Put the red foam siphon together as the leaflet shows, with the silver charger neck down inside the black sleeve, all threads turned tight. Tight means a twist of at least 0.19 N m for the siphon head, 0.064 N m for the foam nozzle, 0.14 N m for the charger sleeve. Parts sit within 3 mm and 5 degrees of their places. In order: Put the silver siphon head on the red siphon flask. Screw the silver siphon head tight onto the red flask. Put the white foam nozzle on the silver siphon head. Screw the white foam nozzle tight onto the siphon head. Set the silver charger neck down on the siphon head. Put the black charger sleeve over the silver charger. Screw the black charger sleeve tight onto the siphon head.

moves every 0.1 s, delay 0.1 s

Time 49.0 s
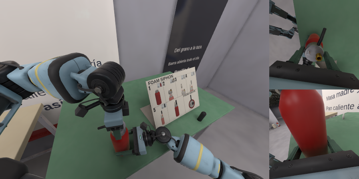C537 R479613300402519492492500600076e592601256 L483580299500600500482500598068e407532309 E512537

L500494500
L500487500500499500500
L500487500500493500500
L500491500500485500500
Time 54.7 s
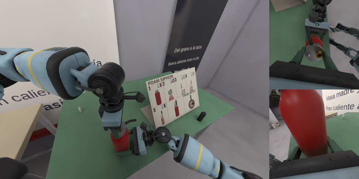C537 R479614300402519492492500600076e592601256 L483580299500600500492500400058e407519306 E512537

L500501500501542500500
L500501500501536500500
L500501500501531500500e499503501
L500501500500529499500
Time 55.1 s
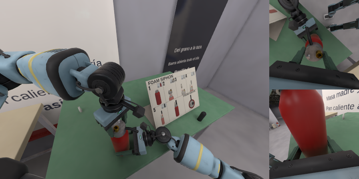C537 R479613300402519492492500600076e592601256 L483580299500600500430500429058e407522306 E512537

L500501500500529499500
L500500500501529500500
L500501500501529500500e500503501
L500500500500526499500
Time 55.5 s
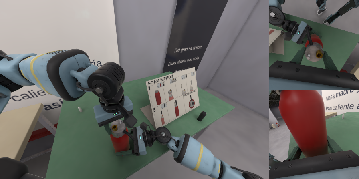C537 R479613300402519492492500600076e593601256 L483580299500600500409500459058e407523307 E512537

L500500500500522499500
L500500500500514500500
hold
hold
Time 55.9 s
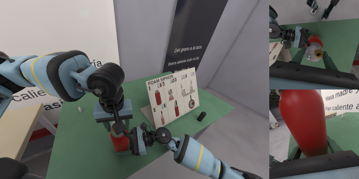C537 R479614300402518493493500600076e593601255 L483580299501600500401501487059e407525307 E512537

L500500500500502500514
hold
hold
hold
